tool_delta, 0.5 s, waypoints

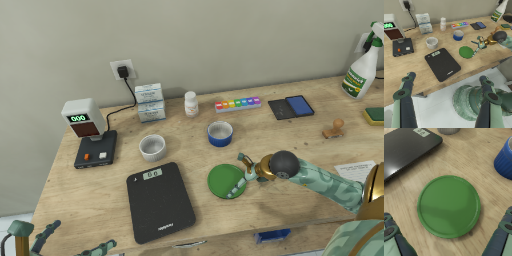R 75 586 354, -63 72 29, 42 0 91, 83, tips 0 -73 79, 0 73 80. L -187 327 111, 26 62 74, 95 -2 -32, 83, tips 0 50 96, 0 -49 97. Camera 628, -6 72 69, 100 8 0

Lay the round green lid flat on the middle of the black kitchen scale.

R479498531t500500500i500500500 L500500500500500500500
